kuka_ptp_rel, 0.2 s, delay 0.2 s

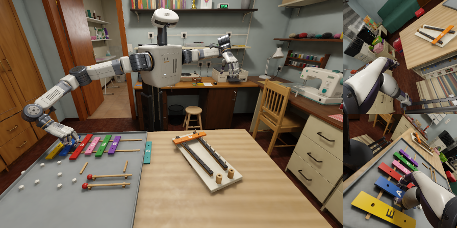R joints 107 124 -120 62 124 -86 -116, 97 -699 30, 0 0 -100, 66 76 0, 26, tips 15 27 125, 24 67 125, 6 67 125, -10 40 61, -21 40 56. L joints 99 68 -76 129 -94 75 -144, 451 200 309, 0 0 -100, -88 48 0, 96, tips 15 12 123, 21 -106 124, 4 -106 125, -13 -107 122, -28 -104 102. Torso joints 708. Base. Camera 935 -762 533, -65 62 -45, 69 72 -1

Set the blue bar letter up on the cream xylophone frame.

R: PTP_REL {A1 -3.19, A2 1.86, A3 5.59, A4 8.57, A5 0.07, A6 2.35, A7 9.08}
R: GRIP(10.6)
R: SET_ring({ring_x 0.0, ring_y 0.9, ring_z -1.4})
R: SET_little({little_x -0.3, little_y 1.0, little_z -1.2})
L: PTP_REL {A1 0.00, A2 -0.10, A3 -0.02, A4 -0.06, A5 -0.03, A6 0.02, A7 0.03}
